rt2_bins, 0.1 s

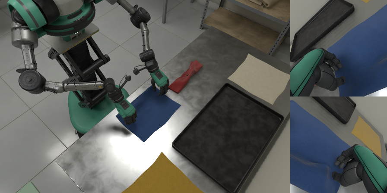R 571 -115 34, -4 0 -100, 100 1 -4, 16, tips 15 31 124, 21 63 125, 4 62 125, -13 63 122, -28 65 109. L 570 105 34, -3 -3 -100, -100 0 3, 22, tips 15 -29 124, 21 -65 125, 4 -65 125, -13 -66 122, -28 -67 110. Base. Camera 1022 -481 1042, -39 42 -82, 73 68 0

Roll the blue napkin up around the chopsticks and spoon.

0 131 127 130 128 126 128 194 128 132 128 128 125 128 128 124 128 128 124 128 128 124 128 132 128 130 128 126 129 183 128 126 128 128 130 128 128 130 128 128 130 128 128 130 128 128 128 128
